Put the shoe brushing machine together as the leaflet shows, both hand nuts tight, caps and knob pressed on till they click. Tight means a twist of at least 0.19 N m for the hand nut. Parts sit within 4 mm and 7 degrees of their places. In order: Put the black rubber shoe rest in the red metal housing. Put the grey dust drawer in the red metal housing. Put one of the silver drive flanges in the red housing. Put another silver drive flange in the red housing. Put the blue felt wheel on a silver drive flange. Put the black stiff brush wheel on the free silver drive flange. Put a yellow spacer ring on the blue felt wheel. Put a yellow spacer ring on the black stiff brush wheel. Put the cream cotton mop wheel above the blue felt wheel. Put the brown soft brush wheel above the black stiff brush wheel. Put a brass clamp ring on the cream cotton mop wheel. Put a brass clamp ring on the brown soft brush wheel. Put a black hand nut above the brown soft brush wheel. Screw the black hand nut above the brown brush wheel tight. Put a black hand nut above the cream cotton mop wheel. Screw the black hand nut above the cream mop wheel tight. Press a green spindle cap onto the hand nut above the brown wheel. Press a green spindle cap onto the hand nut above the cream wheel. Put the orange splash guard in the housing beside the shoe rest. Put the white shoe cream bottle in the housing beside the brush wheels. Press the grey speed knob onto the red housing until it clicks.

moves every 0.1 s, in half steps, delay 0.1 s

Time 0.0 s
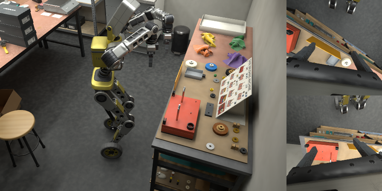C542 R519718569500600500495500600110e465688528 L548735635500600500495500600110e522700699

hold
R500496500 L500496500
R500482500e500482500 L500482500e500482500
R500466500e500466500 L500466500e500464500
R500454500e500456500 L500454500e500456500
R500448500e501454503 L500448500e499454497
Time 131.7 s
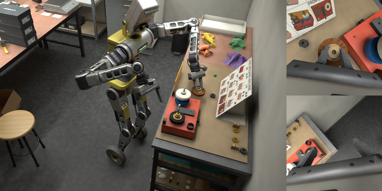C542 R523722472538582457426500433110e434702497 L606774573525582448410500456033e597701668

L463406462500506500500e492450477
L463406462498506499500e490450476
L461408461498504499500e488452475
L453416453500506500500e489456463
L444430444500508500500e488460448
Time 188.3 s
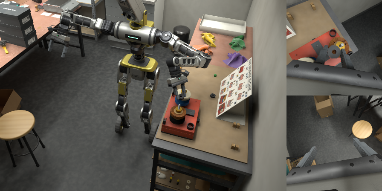C542 R369722585469582452416500554110e369702677 L563747519528582450412500452038e604727584

L471498500
hold
L500500500
hold
L502500497
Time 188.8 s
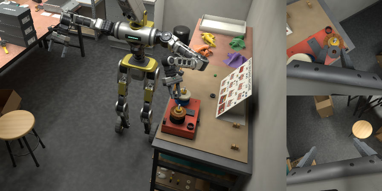C542 R369722585469582452416500554110e369703677 L559747519527582449412500453038e602728581

L512502479
L521502459
L524504451
L522504457499502502500
L514506476
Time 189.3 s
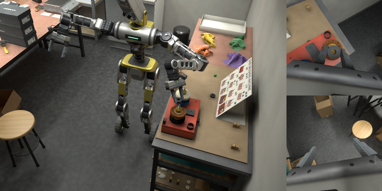C542 R369722585469582452416500554110e369703677 L564748509526582450411500454038e601728581

L506510492
L501512498
L500512500
L499514502
L499514502
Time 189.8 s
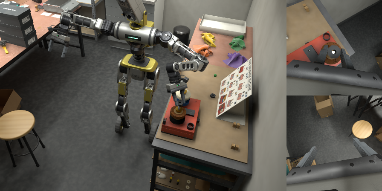C542 R369722585469582452416500554110e369703677 L564751508526582449411500454038e601728581

L500508500
hold
hold
L500512500
L500524500
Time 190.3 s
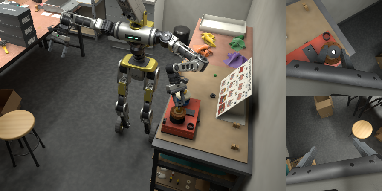C542 R369722585469582452416500554110e369703677 L564752508526582449411500454038e602729582

L500524500
L500516500
L499508502
L500504500
hold
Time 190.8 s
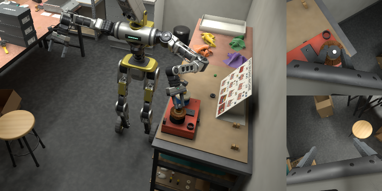C542 R369722585469582452416500554110e369703677 L564757508526582449411499454038e602730583

hold
L500502500500500500515
hold
hold
hold
L495486507
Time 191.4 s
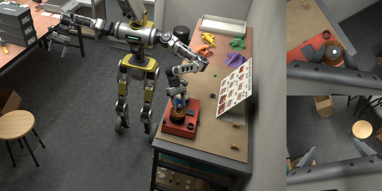C542 R369722585469582452416500554110e369703677 L564757508526582449411499454053e602730583

L490464518
L494454520506494502500
L503456514514482507500
L509476501524464519500e473484469
L511498491533442530500e467466463
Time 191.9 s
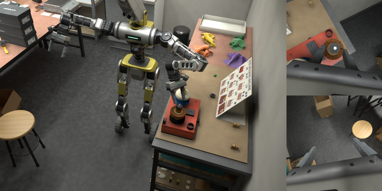C542 R369722585469582452416500554110e369703677 L564748512527587457416499445053e600728580

L508508488535426537500e466450462
L500504493529420539500e475450473
L497500498520422538500e487462486
L493502500513430534500
L494512498509448526500
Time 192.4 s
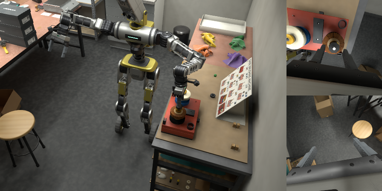C542 R369722585469582452416500554110e369702677 L564749510508600496471499404053e593717572

L496530499505474513500
L500540500502490504500
L500542500500498500500
L500532500
hold
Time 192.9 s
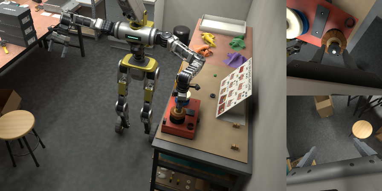C542 R369722585469582452416500554110e369702677 L563757510500600500490500401053e593720573

hold
L500500500
hold
L500500500500500500460
L500500500500500500460
L500500500500500500460
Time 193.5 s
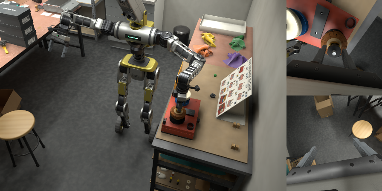C542 R369722585469582452416500554110e369702677 L563758510500600500489500401036e594721573

L500500500500500500490
L500500500500500500490
L500502500500500500490
L500502500500512500500
L501502498500534500500
L500502500500560500500
L500502500500586500500
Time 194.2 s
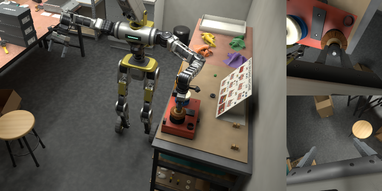C542 R369722585469582452416500554110e369702677 L563758510500600500472500404036e594721573

L500502500500602500500
L500502500500606500500
L501502498500608500500
L500502500500608500500
L500502500499606502500
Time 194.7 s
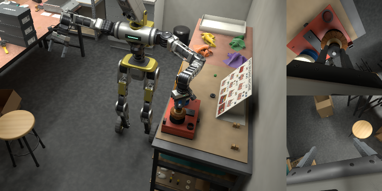C542 R369722585469582452416500554110e369702677 L563759510500600500403500478036e594720573

L500502500500606500500
L500502500500608500500
L500502500499608502500
L500502500500608500500
L500502500500608500500
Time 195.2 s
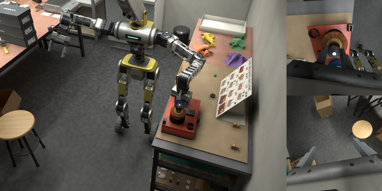C542 R369722585469582452416500554110e369702677 L563759510500600500429500571036e594720573

L500502500500606500500
L500502500500606500500
L500502500500608500500
L500502500500608500500
L500502500500608500500
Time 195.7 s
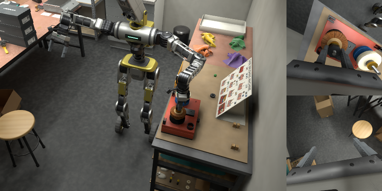C542 R369722585469582452416500554110e369702677 L563759510500600500523500597036e594719573

L500502500500606500500
L500502500500606500500
L500502500500608500500
L500502500500608500500
L500502500500606500500
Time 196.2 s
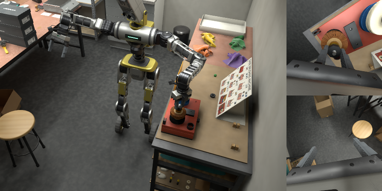C542 R369722585469582452416500554110e369702677 L563759510500600500595500532036e594719573

L500502500500594500500
L500502500500574500500
L500502500500548500500
L500502500500520500500
hold
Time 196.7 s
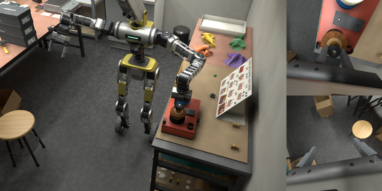C542 R369722585469582452416500554110e369702677 L563759510500600500597500476036e594719573

L500502500500500500500
hold
L500502500500500500515
L500500500500500500513
L500498500500488500500
L500498500500466500500e502494501
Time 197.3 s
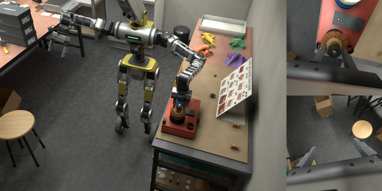C542 R369722585469582452416500554110e369702677 L563759510500600500598500478049e594719573

L500498500500440500500
L500500500500416500500
L500500500500402500500
L500500500500396500500
L500500500500396500500
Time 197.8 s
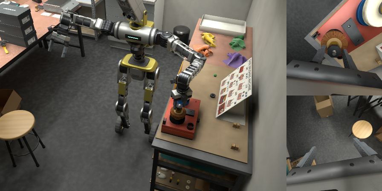C542 R369722585469582452416500554110e369702677 L563759510500600500590500544049e594718573

L500500500500396500500
L500500500500396500500
L500500500500396500500
L500500500500396500500
L498500499500396500500
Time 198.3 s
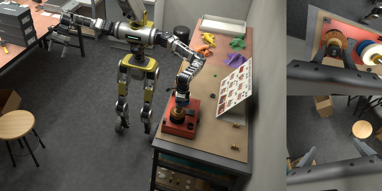C542 R369722585469582452416500554110e369702677 L564759510500600500503500600049e594719573

L498502499500396500500
L500502500500398500500
L500500500500398500500e502496501
L500498500500396500500
L500498500500396500500
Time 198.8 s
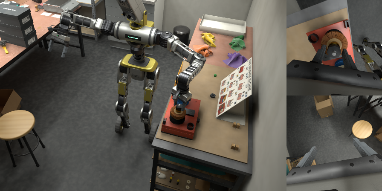C542 R369722585469582452416500554110e369702677 L563759510500600500419500558049e594719573

L500500500500396500500
L500502500500396500500
L500500500500396500500
L500500500500396500500
L500500500500396500500
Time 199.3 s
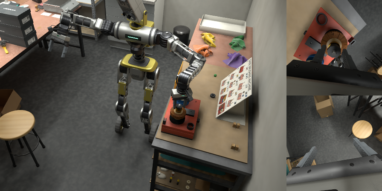C542 R369722585469582452416500554110e369702677 L563759510499600500407499464049e594720573

L500500500500396500500
L500500500500398500500
L500500500500398500500
L499500502500396500500
L499500502502396501500
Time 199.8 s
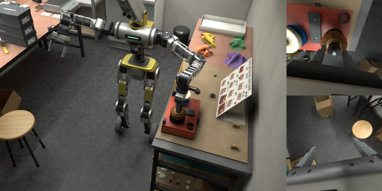C542 R369722585469582452416500554110e369702677 L563759510500600499478499403049e594721573

L500500500502396501500
L501500498501408498500
L500500500500428500500
L500500500500454500500
hold
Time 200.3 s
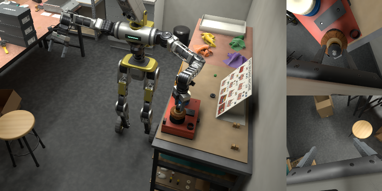C542 R369722585469582452416500554110e369702677 L563759510500600500550500413049e593722573

hold
L500500500500500500500
L500500500500500500460
L500500500500500500460
L500500500500500500460
L500500500500500500490
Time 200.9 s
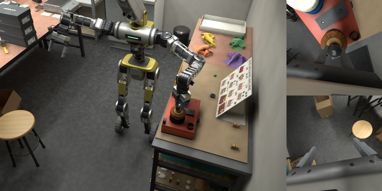C542 R369722585469582452416500554110e369702677 L563759510500600500551500414036e593722573

L500500500500512500490
L500500500500534500490
L500500500500560500500
L500500500500584500500
L500500500500598500500e503492502
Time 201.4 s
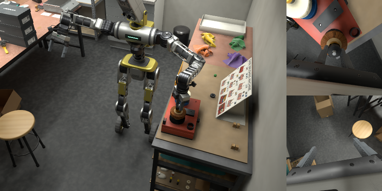C542 R369722585469582452416500554110e369702677 L563759510500600500520500402036e593722573

L500500500500602500500
L500500500500604500500
L500500500500604500500
L500500500500604500500
L500500500500604500500
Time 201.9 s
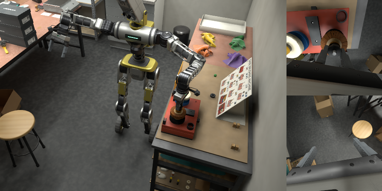C542 R369722585469582452416500554110e369702677 L563759510500600500431500428036e594721573

L500500500500604500500
L500500500500604500500
L500500500500604500500
L500500500500604500500
L500500500500604500500
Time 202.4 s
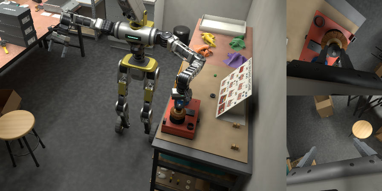C542 R369722585469582452416500554110e369702677 L563759510500600500402500518036e594720573

L500500500500604500500
L498500499500604500500
L498500499500604500500
L498500499500606500500
L500500500500606500500
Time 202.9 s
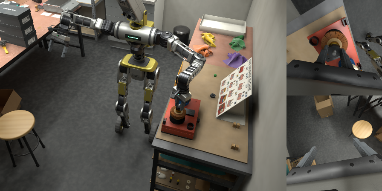C542 R369722585469582452416500554110e369702677 L564759510500600500451500587036e594720573

L500500500500604500500
L500500500500604500500
L497500501500604500500
L497500501500604500500
L499500502500604500500
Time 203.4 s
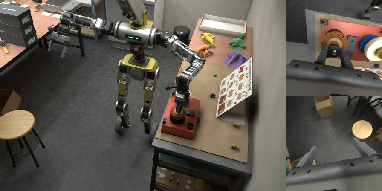C542 R369722585469582452416500554110e369702677 L564759510500600500554500584036e594719573

L499500502500604500500
L499500502500604500500
L499500502500604500500
L499500502500592500500
L499500502500572500500e503492502
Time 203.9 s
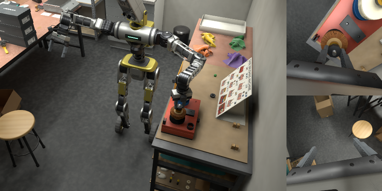C542 R369722585469582452416500554110e369702677 L563759510500600500600500503036e594719573

L499500502500546500500
L499500502500520500500
hold
hold
L499500502500500500514
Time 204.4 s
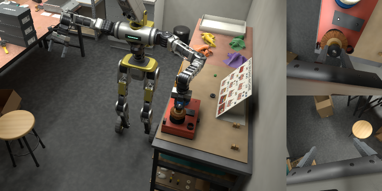C542 R369722585469582452416500554110e369702677 L563759510500600500597500474036e595718574

L499500502500500500513
L500500500
hold
L500500500500496500500
L500500500500478500500
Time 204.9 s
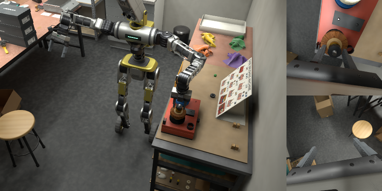C542 R369722585469582452416500554110e369702677 L563759510500600500597500474049e595718574

L500500500500454500500
L500500500500428500500
L500500500500408500500
L500500500500398500500
L500500500500396500500
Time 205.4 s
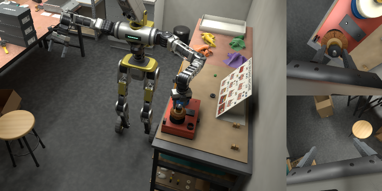C542 R369722585469582452416500554110e369702677 L563759510500600500594500534049e594718573

L500500500499396502500
L500500500499396502500
L502500501500396500500
L502502501502396501500
L500500500500396500500
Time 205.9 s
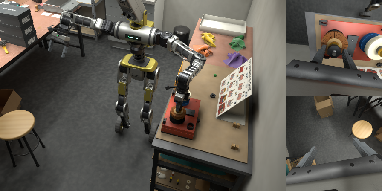C542 R369722585469582452416500554110e369702677 L563759510500600500523500597049e594719573

L500500500500396500500
L498500499500396500500
L500500500500396500500
L500500500500398500500
L500500500500398500500e502496501
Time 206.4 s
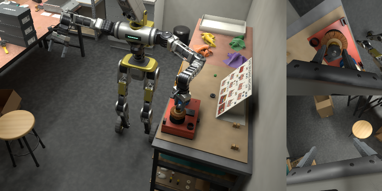C542 R369722585469582452416500554110e369702677 L563759510500600500432500573049e594720573

L500500500500396500500
L500500500500396500500
L500500500500396500500
L500500500500396500500
L500500500500396500500
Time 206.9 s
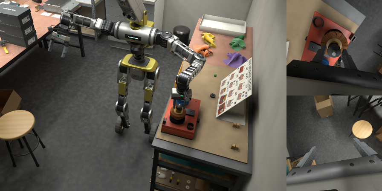C542 R369722585469582452416500554110e369702677 L563759510500600500401500484049e594720573

L500500500500396500500
L500500500500396500500
L500500500500396500500
L500500500500398500500
L500500500500398500500
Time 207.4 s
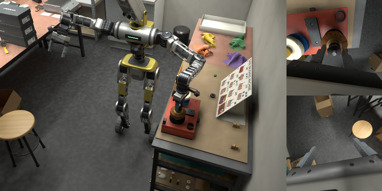C542 R369722585469582452416500554110e369702677 L563759510500600500459500409049e594721573

L500500500500396500500
L500500500502400501500
L500500500502418501500
L500500500500440500500
L500500500500468500500
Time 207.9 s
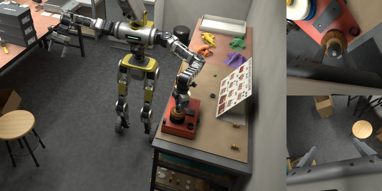C542 R369722585469582452416500554110e369702677 L563759510500600500542500409049e593722573

L500500500500490500500
hold
L500500500500500500460
L500500500500500500460
L500500500500502500463
